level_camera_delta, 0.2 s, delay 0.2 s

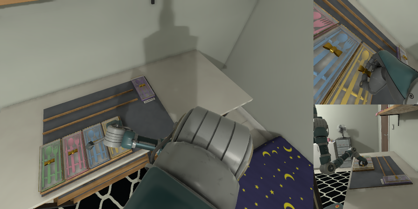R -227 674 269, -1 100 0, -46 0 89, 6, tips 17 30 106, 18 58 107, 7 45 64, -10 42 58, -22 41 52. Base. Head -56 55. Camera 714, 0 82 57, 100 0 0

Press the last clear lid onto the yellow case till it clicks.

R500501499500500499504t500497500i500502500m500500500r500500500l501499501 B500500500 E501500
